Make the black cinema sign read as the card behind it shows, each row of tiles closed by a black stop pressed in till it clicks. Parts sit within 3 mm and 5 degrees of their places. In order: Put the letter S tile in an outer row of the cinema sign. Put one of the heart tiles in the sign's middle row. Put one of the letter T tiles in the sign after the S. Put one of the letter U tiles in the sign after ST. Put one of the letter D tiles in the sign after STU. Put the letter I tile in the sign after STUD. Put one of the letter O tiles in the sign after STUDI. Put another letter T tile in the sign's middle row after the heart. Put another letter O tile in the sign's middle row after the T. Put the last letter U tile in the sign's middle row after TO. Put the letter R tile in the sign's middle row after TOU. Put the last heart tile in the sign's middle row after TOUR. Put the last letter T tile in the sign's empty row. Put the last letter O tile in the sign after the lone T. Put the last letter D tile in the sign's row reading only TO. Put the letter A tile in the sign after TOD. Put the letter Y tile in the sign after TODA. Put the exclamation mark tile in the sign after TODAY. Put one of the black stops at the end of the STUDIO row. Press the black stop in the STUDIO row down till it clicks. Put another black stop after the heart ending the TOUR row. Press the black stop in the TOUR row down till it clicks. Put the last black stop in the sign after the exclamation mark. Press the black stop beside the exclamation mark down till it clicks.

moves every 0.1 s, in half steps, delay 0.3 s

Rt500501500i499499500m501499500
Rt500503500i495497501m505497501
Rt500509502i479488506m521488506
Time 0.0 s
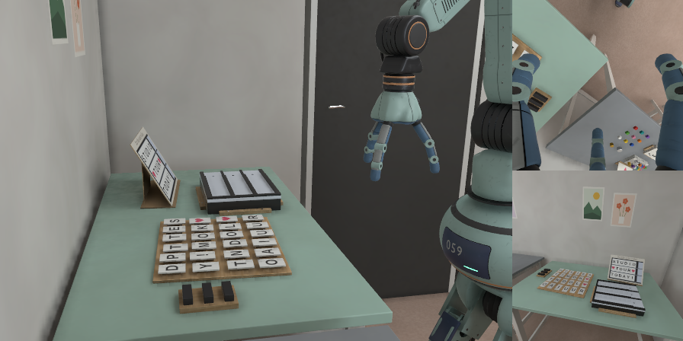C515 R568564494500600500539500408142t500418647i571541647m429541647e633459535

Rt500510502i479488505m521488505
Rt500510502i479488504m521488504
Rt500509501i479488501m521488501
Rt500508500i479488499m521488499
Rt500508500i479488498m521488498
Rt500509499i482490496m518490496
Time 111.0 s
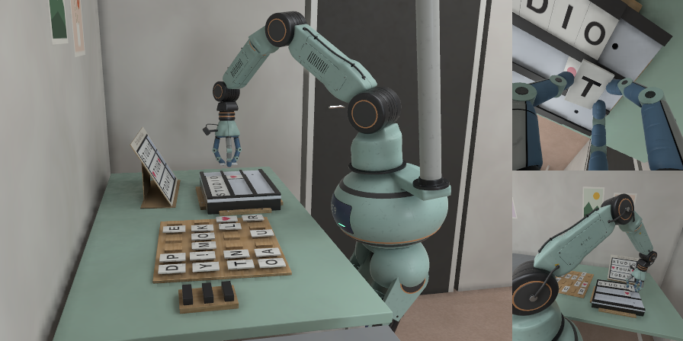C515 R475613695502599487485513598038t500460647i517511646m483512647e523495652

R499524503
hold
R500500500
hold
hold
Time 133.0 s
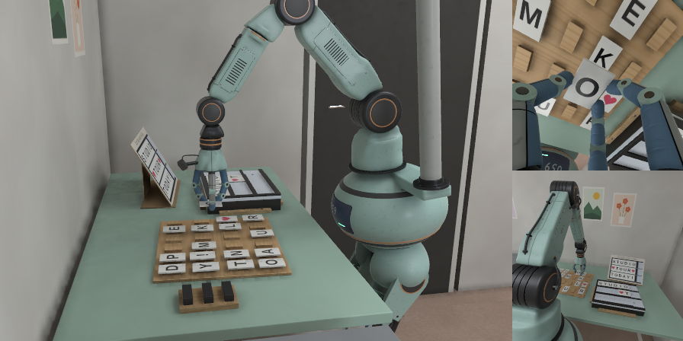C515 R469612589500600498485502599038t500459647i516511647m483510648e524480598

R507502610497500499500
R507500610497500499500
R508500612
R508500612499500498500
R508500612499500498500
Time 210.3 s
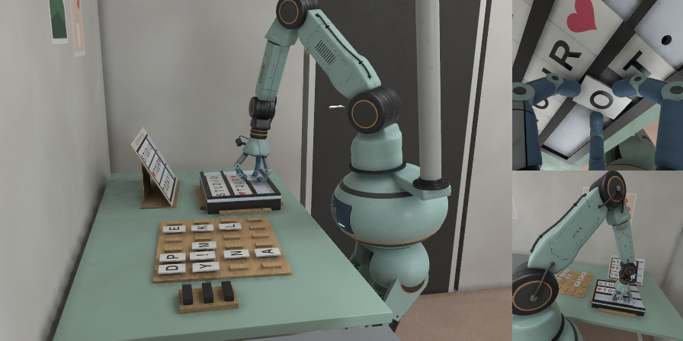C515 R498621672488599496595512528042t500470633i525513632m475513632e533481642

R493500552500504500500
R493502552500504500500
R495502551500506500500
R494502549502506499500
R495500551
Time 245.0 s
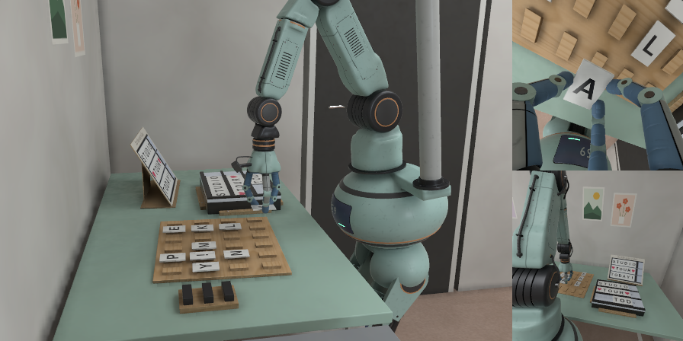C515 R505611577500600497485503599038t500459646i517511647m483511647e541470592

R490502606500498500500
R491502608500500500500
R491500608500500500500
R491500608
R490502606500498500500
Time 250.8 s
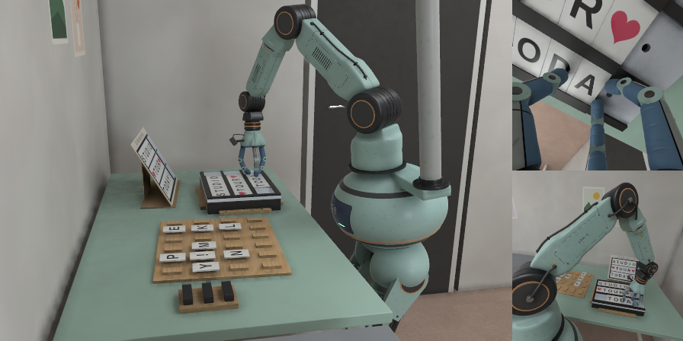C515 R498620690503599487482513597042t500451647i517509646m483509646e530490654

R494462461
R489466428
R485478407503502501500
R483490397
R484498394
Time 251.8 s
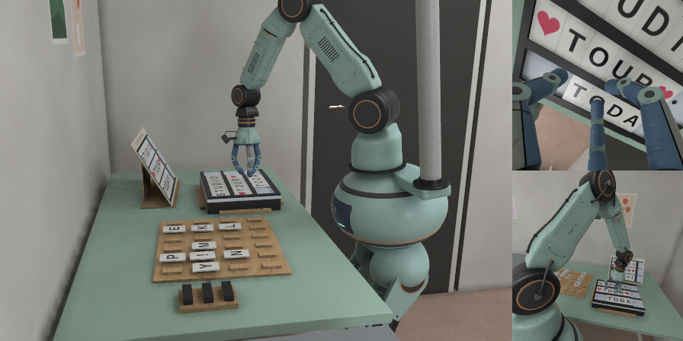C515 R493612657502599490483510598042t500451647i517509646m483509646e532478634

R482500395
R483500392
R482500395500500500500
R482500395501502502500
R483498392501502502500
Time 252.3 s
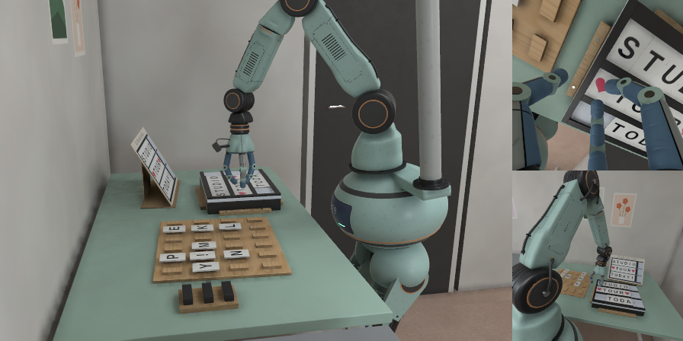C515 R487612625502600493483508598042t500451647i517509646m483509646e531475616

R484498394
R482500395500500500500
R482500395
R482500395501500502500
R481500393501502502500
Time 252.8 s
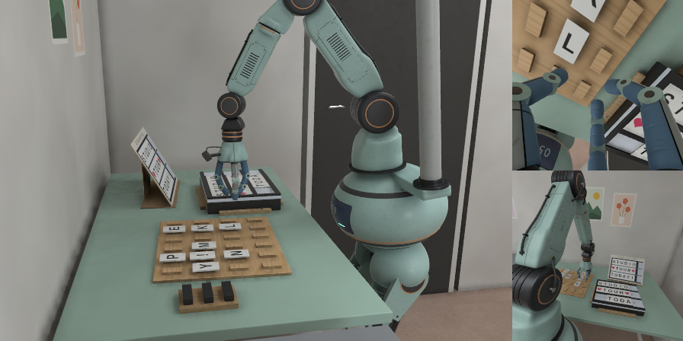C515 R483612599501600495484506599042t500451647i517509646m483509646e530475605

R482500395
R482498395500500500500
R484498394503500501500
R483500392
R481500393
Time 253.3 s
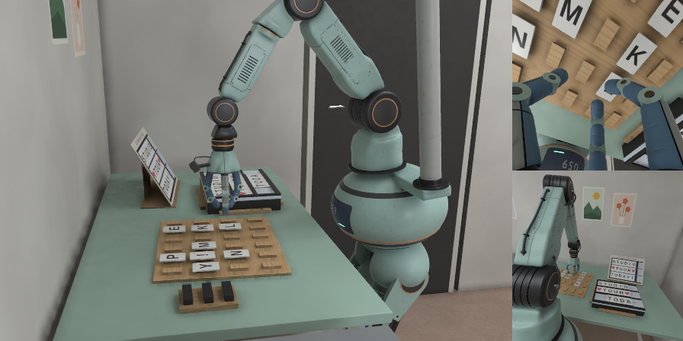C515 R478612570501600496485504599042t500451647i517509646m483509646e528478592

R481500393500502500500
R483504397501502502500
R484514398501500502500
R486536416501500502500
R489558438
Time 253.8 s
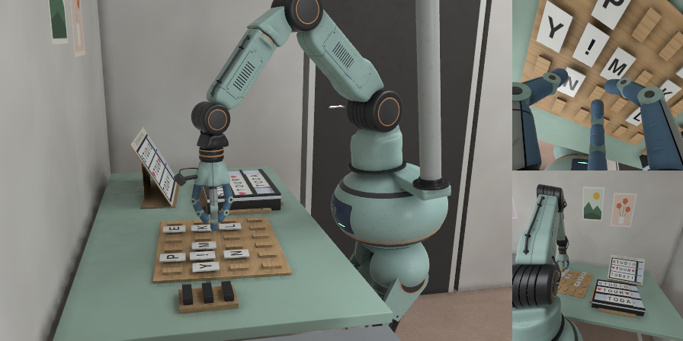C515 R473612541501600499486501599042t500451647i517509646m483509646e525486577

R493560467
R496546491
R499524503
hold
hold
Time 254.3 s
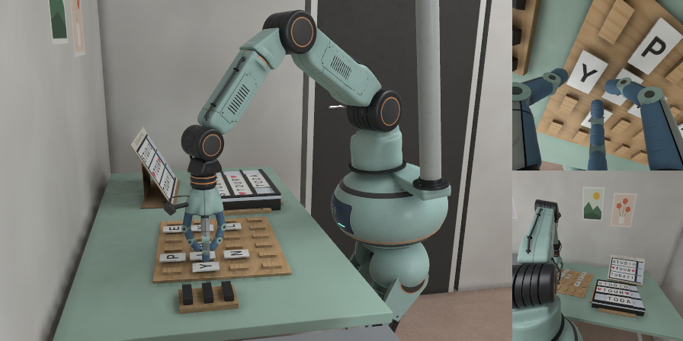C515 R471624524500600500486500599042t500451647i517509646m483509646e520500564

R500500500
R500502500
R502514499
R502524499
R499526498
R500522500
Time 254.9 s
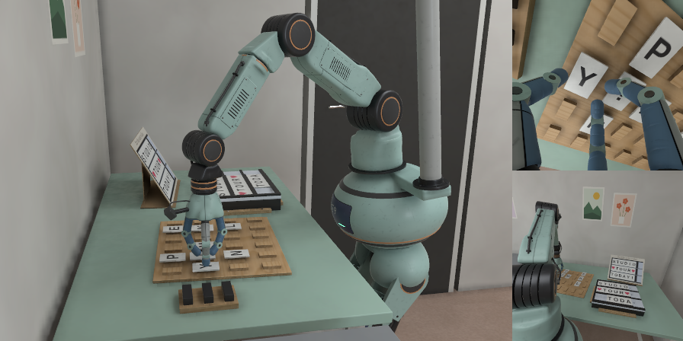C515 R471625525500600500486500599042t500451647i517509646m483509646e519501564

R500514500
hold
hold
R500500500502500499500
hold
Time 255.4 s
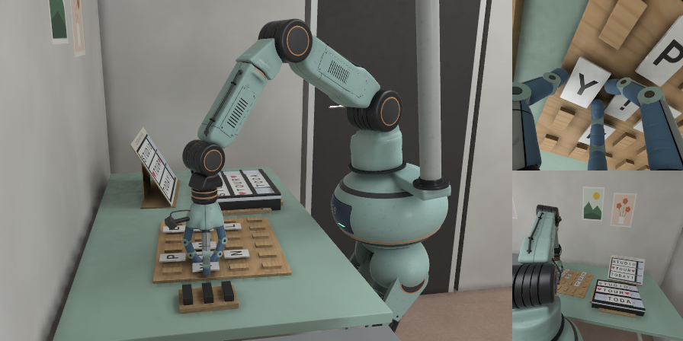C515 R471631525500600500486500599042t500451647i517509646m483509646e518504563

hold
Rt500506500
hold
Rt500506500
Rt500507499
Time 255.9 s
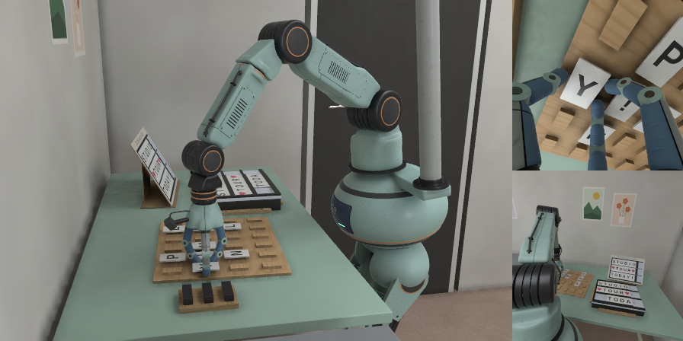C515 R471631525500600501486499599042t500451647i517509646m483509646e518504562

Rt500508499i499500501m501500501
Rt500508499i499499501
Rt500508499i499497500m502497500
Rt500508499i499495499m501495499
hold
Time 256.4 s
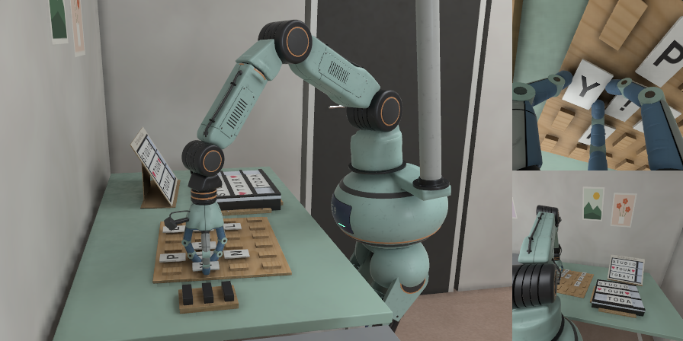C515 R471631525500600501486499599039t500458647i517511647m483511647e518504562

hold
R501482502
R502458503
R503432512
R504418528
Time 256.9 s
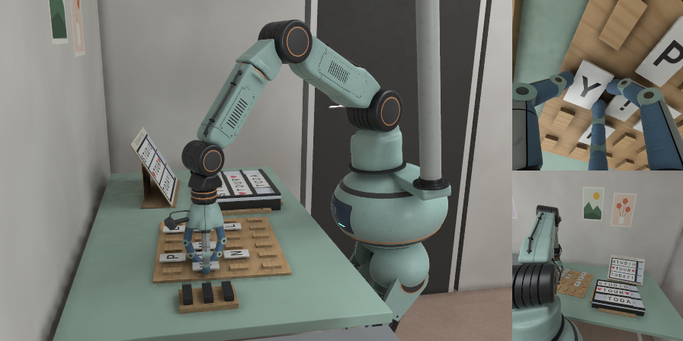C515 R471631525500600501486499599038t500459647i517511647m484511647e518504562

R507428562497500499500
R513456589
R514480606
R514494610499500498500
R512500611
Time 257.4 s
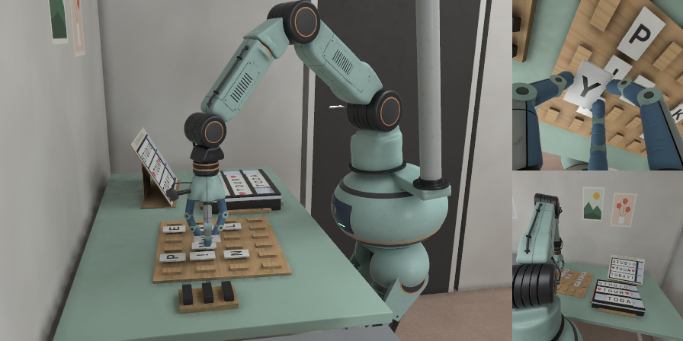C515 R472613534500600499486501599038t500459647i517511647m484511647e524488574

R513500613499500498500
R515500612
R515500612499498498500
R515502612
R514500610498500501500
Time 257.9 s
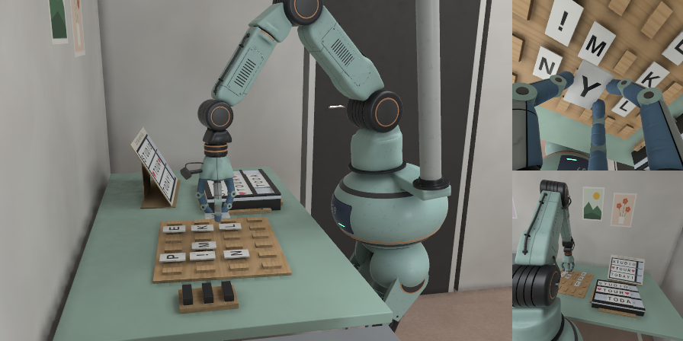C515 R476612561500600497486503599038t500459647i517511647m484511647e526481586

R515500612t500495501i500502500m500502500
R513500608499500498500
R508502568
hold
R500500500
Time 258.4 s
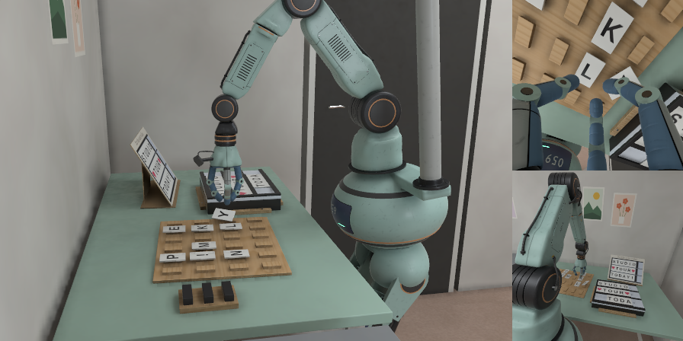C515 R480612591500600495486505599030t500465646i516507647m484507647e529476600

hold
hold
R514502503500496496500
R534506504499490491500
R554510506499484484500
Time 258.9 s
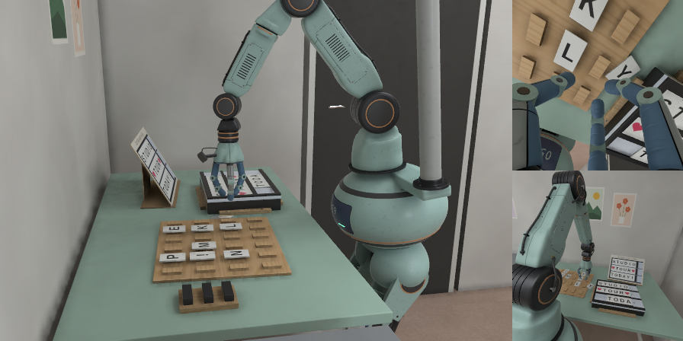C515 R481612600501600495485506599035t500461647i516509647m484509647e529476604

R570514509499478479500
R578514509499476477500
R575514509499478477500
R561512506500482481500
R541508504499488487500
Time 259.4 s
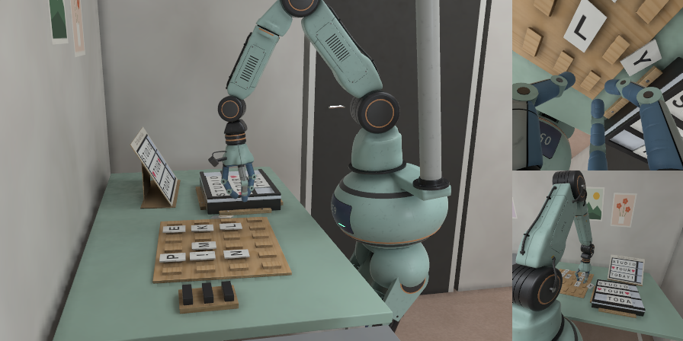C515 R494614602515599495473509596035t500461647i516509647m484509647e529476605

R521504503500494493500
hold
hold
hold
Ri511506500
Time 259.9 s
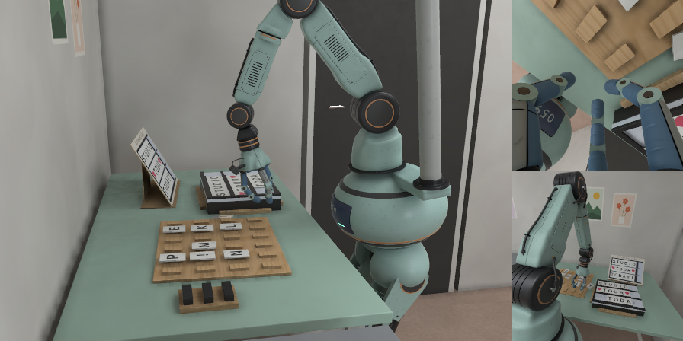C515 R506616603527596497463514592035t500461647i516509647m484509647e528477605

Ri517509503
Ri520512505
Ri520512503
Ri521512501
Ri521512499
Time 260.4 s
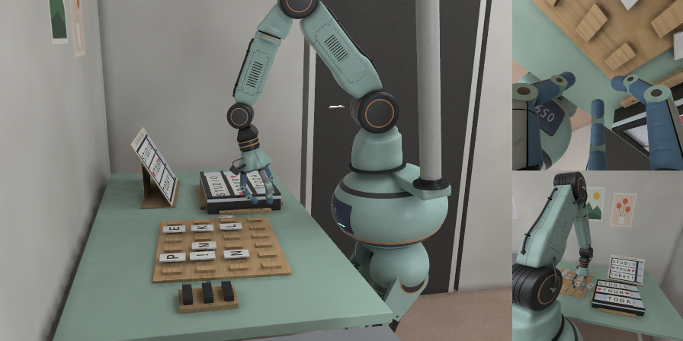C515 R506616603527596497463514592046t500461647i531518650m484509647e528477605

Ri521512497
Ri521512495
Ri520512493
Ri520512491
Ri519511489
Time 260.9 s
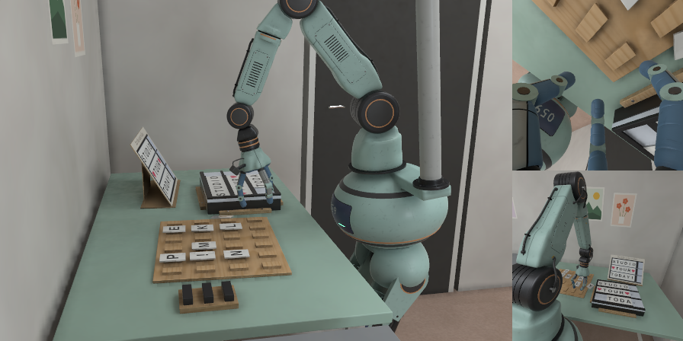C515 R506616603527596497463514592068t500460647i559534650m484509647e528477605

Ri516509490
Ri510505493
R500504500
R500510500
R500514500
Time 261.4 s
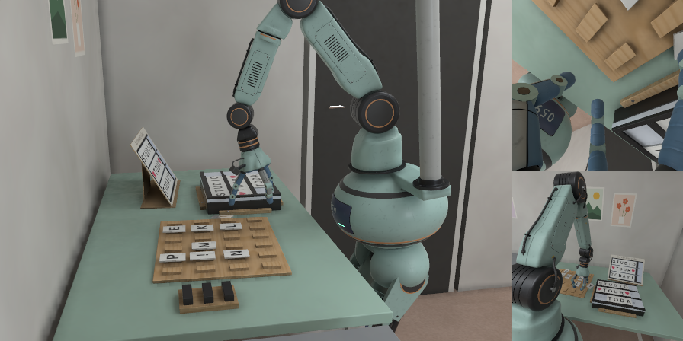C515 R506616603527596497463514592091t500460647i588551636m484509647e528477605

R500514500
R500514500
R500514500
R500512500
R500512500
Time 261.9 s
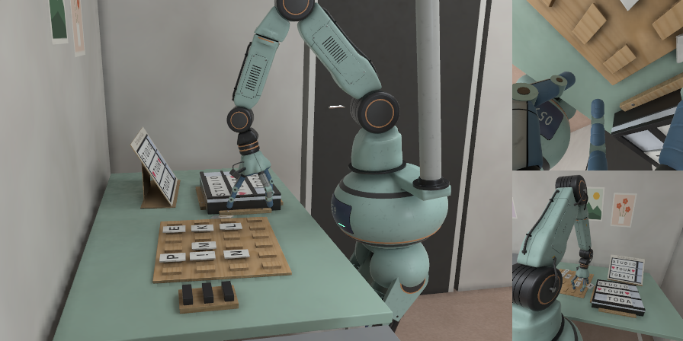C515 R506620603527596497463514592092t500461647i590552634m484509647e525479605

R500514500
R500514500
hold
hold
R500500500
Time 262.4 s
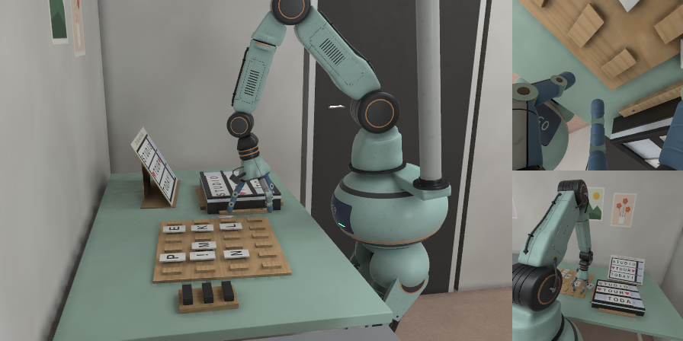C515 R506623603527596497463514592092t500461647i590552634m484509647e522481605

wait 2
R497506499
R493512500498498501500
R494514502
R496514500
R499512498
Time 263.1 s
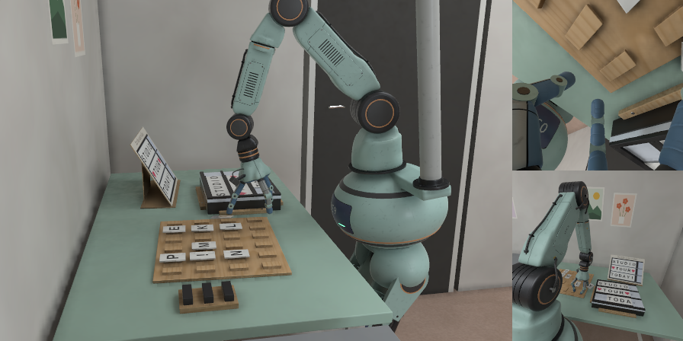C515 R506624603527596497463514592092t500461647i590552634m484509647e522482605

R500510500
Ri500501500
Ri499500500
R492502498i498501500
R483502496i500502498
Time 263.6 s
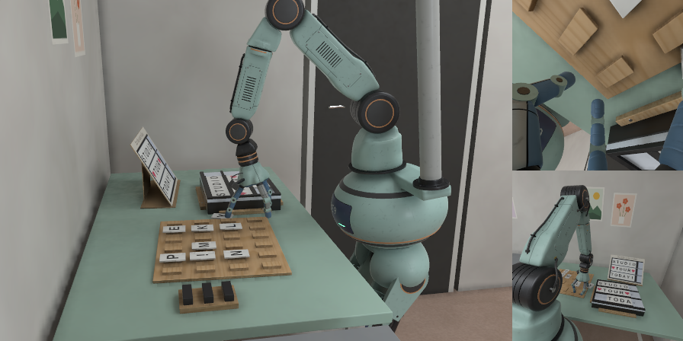C515 R505627603527596496462514592093t500461647i591552633m484509647e519484605

R479502497i500502499
R477502498i501501499
R475502497i501499501
R475502497i500497502
R476502496i500495503
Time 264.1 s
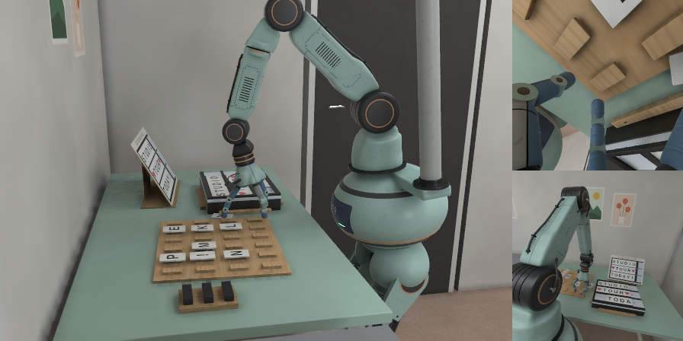C515 R502627603526596496462514592093t500461647i590554632m484509647e518485605

R476502496i498494504
R476502496i497495503
R476500496i499501500
R476500496i502506495
R476500496i500507496
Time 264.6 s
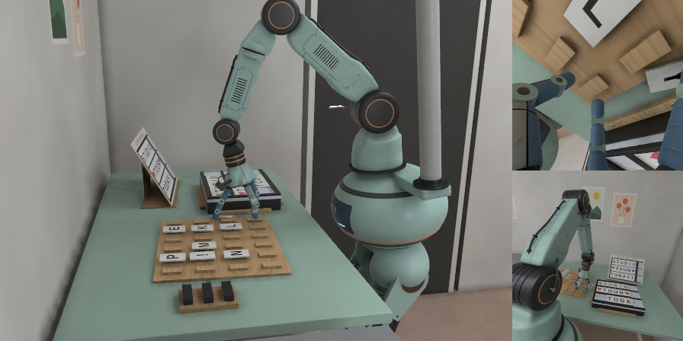C515 R495628602527596496462514592092t500461647i591549635m484509647e516487604

R476500496i501505496
R476500496i501501500
R477500498i501498501
R480500499
R489500498
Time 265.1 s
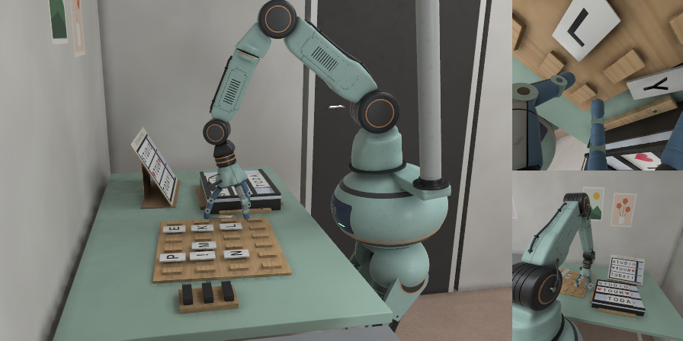C515 R489628601527596496462514592093t500460647i590555632m484509647e514490604

hold
R500500500
hold
R501498502
R510488501
R522480500
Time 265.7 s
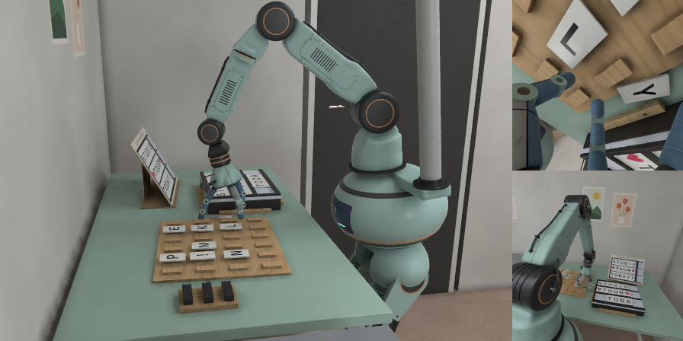C515 R486628601527596496462514592093t500461647i591552633m484509647e513491604

R538484504502502499500
R549492506
R553498508
R555500507500500500500
R550504508
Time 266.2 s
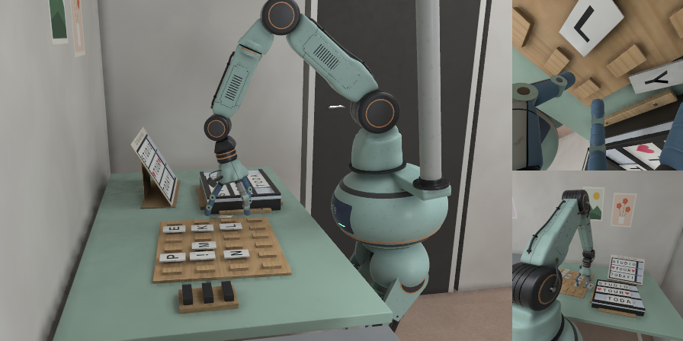C515 R492624601527596497463514592093t500461647i591552633m484509647e516487604

R543508508
R527512504
R510512501
R502512499
R500510500
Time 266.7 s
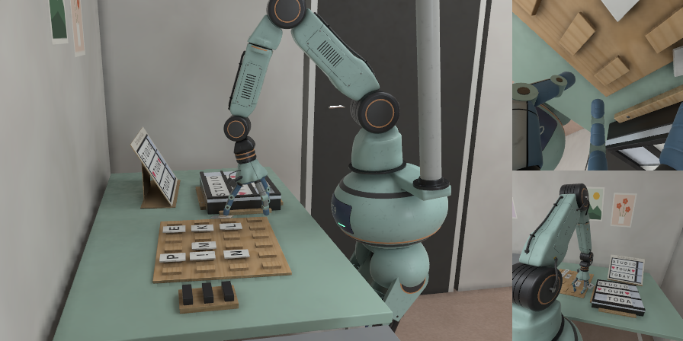C515 R505625603527596497463513592093t500461647i591552633m484509647e520483605

R500506500
Ri499499501
Ri498499502
Ri497498503
hold
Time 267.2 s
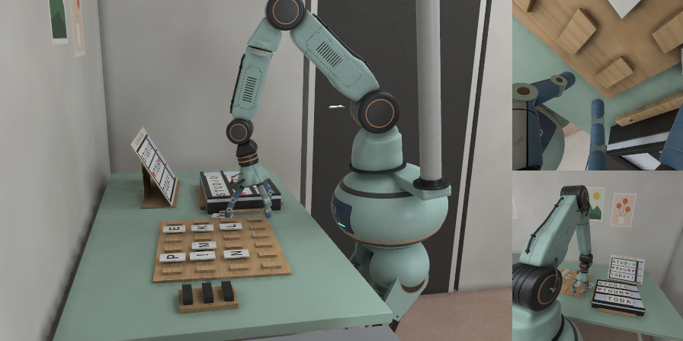C515 R505627603526596497463513592093t500461647i591553633m484509647e519484605

R500492500i497498503
R500478500
R500472500i498499501
R500472500i501501499
R500482500i502501498
hold
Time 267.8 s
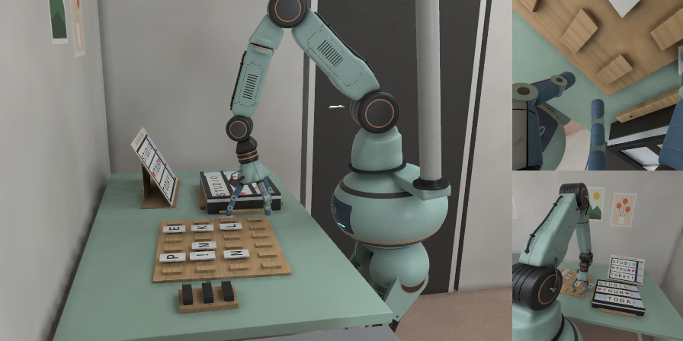C515 R505624603526596497463513592091t500460647i588551636m484509647e521483605

hold
Ri501501499
Rt500510500i494497505m490506500
Rt500513500i483490512m488507501
Ri483490511m480511505
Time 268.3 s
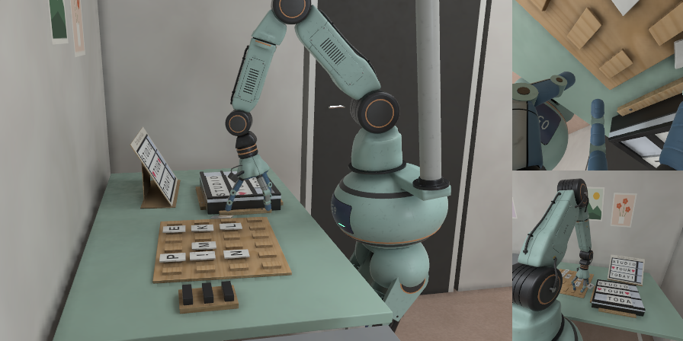C515 R505621603527596497463513592092t500460647i590552634m484509647e523480605

Ri480488510m480511503
Ri479488508m479512501
Ri479488506m479512499
Ri479488505m480512498
Ri479488502m485509498
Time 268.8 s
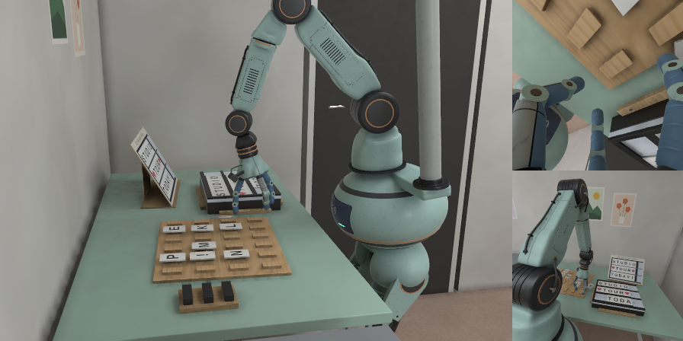C515 R505621603527596497463513592084t500473647i569540647m462522651e523480605

Ri479488501m488507498
Ri479488498m491505498
Ri481489497m492505498
Ri485492496m494504498
Ri489494496m496502499
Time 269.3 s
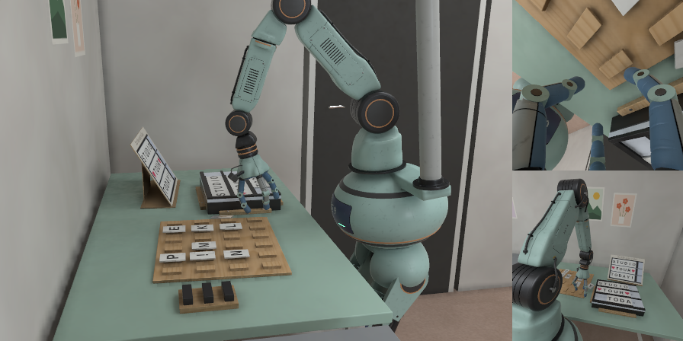C515 R505621603527596497463513592079t500473647i537521653m437537648e523480605

R500500500500498500500i494496497
R500500500498492501500i497498498
R499500498495486503500
R498500497493476504500
R498500497491470504500
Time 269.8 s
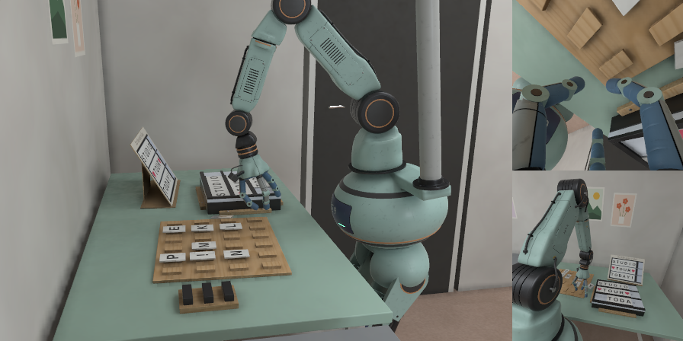C515 R505621603527596497461514591070t500473647i517510647m429541647e523480605

R498500497489466505500
R498500497489466505500
R498502497490466507500
R497502495490466507500
R497500495489464505500
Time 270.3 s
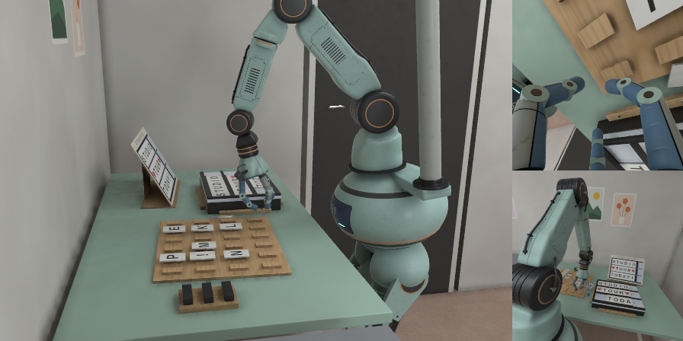C515 R504621602524597496439518577069t500473647i517510647m429541647e524480605

R495500496489464505500
R496502498489466505500
R498502497490466507500
R498502497490466507500
R497502495489466505500
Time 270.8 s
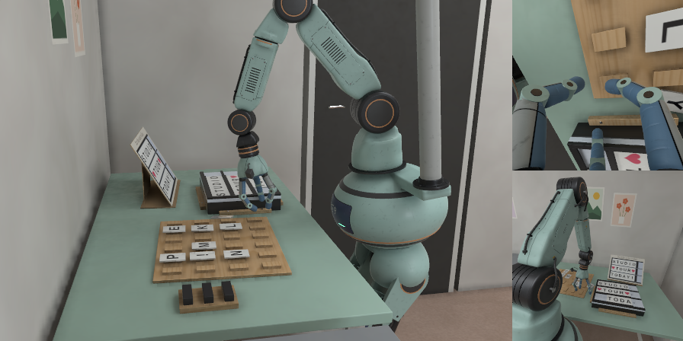C515 R503622601521598493417521552069t500473647i517510647m429541647e524480605

R497502495489466505500
R498502497491466504500
R498502497492466505500
R497504495490466507500
R498504497489466505500
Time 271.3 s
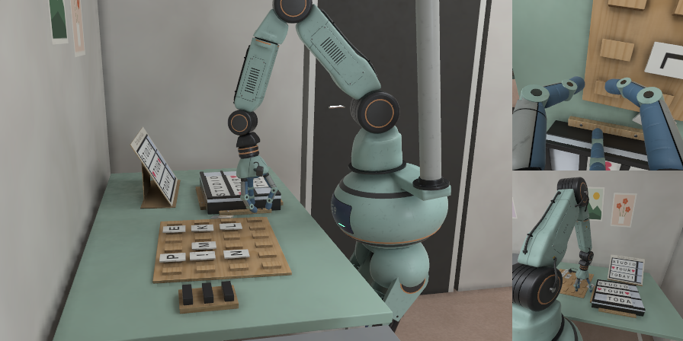C515 R503622600519598490404520517069t500473647i517510647m429541647e524480605

R496504498489466505500
R496504498489466505500
R498504497489466505500
R498502497492474505500
R496502498495482503500
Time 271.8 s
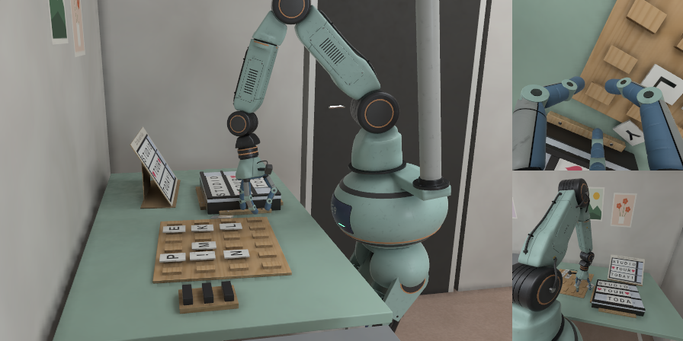C515 R502623599518597486403516483069t500473647i517510647m429541647e523481606

R497500499497490502500
hold
hold
hold
R502510499
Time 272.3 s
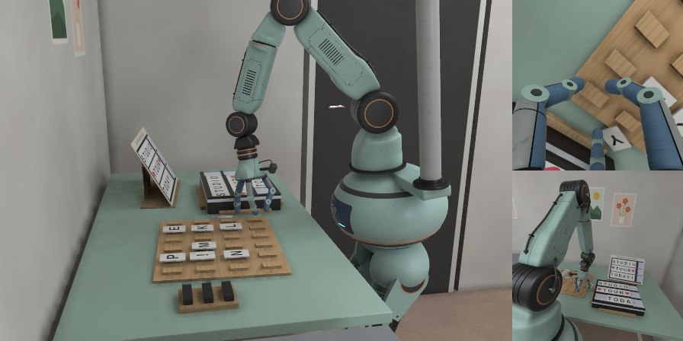C515 R501624598518597483406512468069t500473647i517510647m429541647e522481607

R502518499
R497520499502500499500
R492518498
R486510497
R482502498
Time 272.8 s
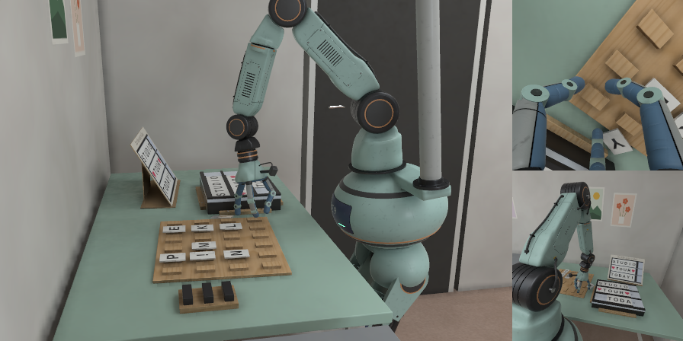C515 R501626598518597484406512468069t500473647i517510647m429541647e521482607

R479500497
R479500497
R479500497
R479500497
R479500497
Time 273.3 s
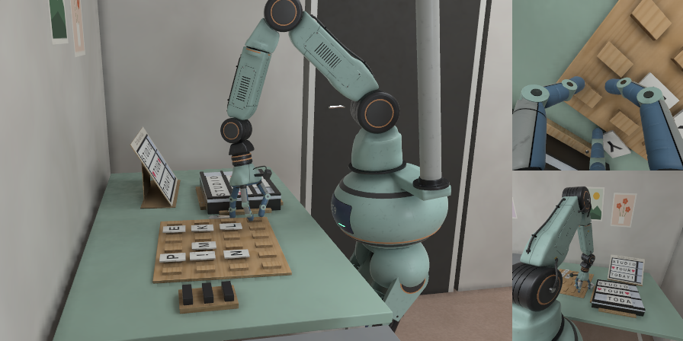C515 R496628598518597484406512468069t500473647i517510647m429541647e518486606

R482500498
R487500499
hold
hold
hold
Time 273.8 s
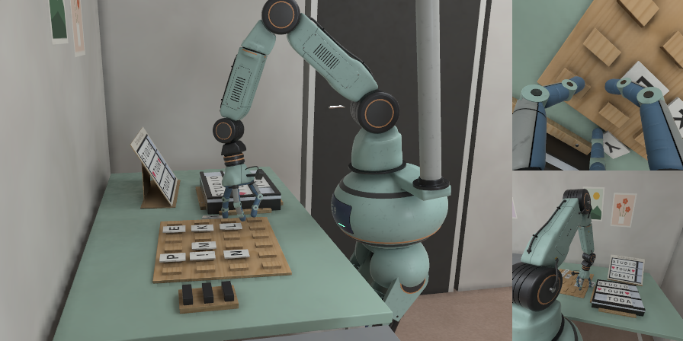C515 R492628597518597484406512468069t500473647i517510647m429541647e516487606

R491500497498500501500
R481502496
R476502496
R475500497
R475500497
R476500496
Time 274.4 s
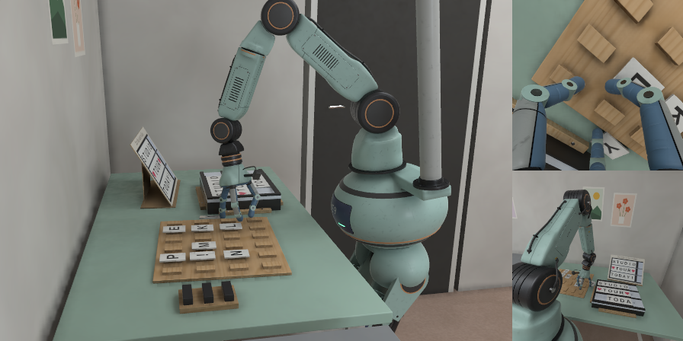C515 R489628596518597484406512468069t500473647i517510647m429541647e516488606

R476500496
R479500497
R486500497
hold
hold
